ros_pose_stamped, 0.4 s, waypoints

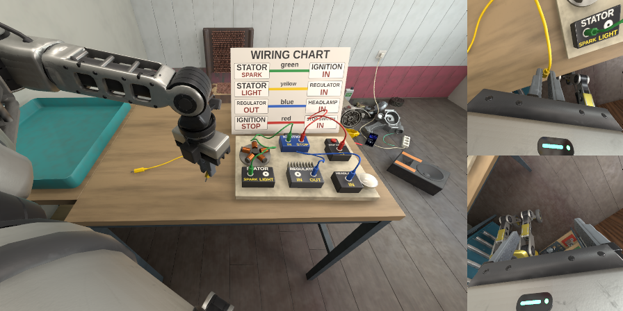R 280 -350 324, 0 0 -100, 0 -100 0, 110. L 342 237 120, 8 0 -100, -6 -100 -1, 12. Base. Head 29 46. Camera 111 39 474, 61 33 -72, 48 -88 0
right_pose: {position: {x: 0.2798, y: -0.3498, z: 0.3242}, orientation: {x: -1.000, y: 0.001, z: 0.000, w: 0.000}}
right_gripper: {position: 0.1100}
left_pose: {position: {x: 0.3424, y: 0.2370, z: 0.1197}, orientation: {x: -0.999, y: 0.032, z: -0.038, w: 0.002}}
left_gripper: {position: 0.0124}
base: {forward: 0.0000, left: 0.0000, turn_left: 0.000}
head: {pan: 0.501, tilt: 0.799}

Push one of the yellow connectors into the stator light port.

right_pose: {position: {x: 0.2797, y: -0.3502, z: 0.3243}, orientation: {x: -1.000, y: 0.001, z: 0.000, w: 0.000}}
left_pose: {position: {x: 0.3686, y: 0.1633, z: 0.1173}, orientation: {x: -0.976, y: -0.102, z: -0.193, w: 0.022}}
left_gripper: {position: 0.0002}
base: {forward: 0.0001, left: 0.0000, turn_left: 0.000}
